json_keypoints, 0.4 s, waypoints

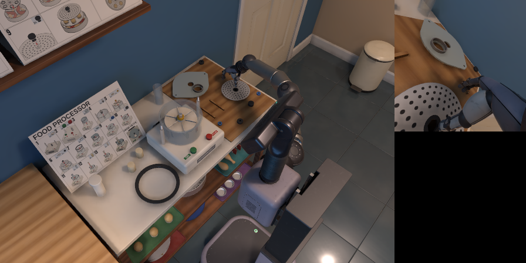R 591 -475 49, -3 0 -100, 100 0 -3, 72, tips 13 -3 104, 20 82 105, 5 82 105, -8 34 55. Base. Camera -143 554 1257, 41 -44 -80, -73 -69 0
{"arm": {"points": [595.0, -475.2, 168.9, 545.3, -475.3, 50.4, 637.2, -475.4, 47.5], "thumb": [12.6, -3.0, 104.5], "index": [20.0, 81.6, 105.4], "middle": [5.1, 81.6, 104.9], "ring": [-8.3, 33.5, 55.3]}, "base": [0.0, 0.0, 0.000]}

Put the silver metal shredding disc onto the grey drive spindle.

{"arm": {"points": [592.3, -473.7, 141.4, 543.8, -473.1, 22.5, 635.2, -473.3, 20.4], "thumb": [12.8, -2.8, 104.4], "index": [19.6, 81.6, 105.2], "middle": [5.1, 82.0, 104.7], "ring": [-8.3, 33.5, 55.4]}, "base": [0.1, -0.2, 0.000]}
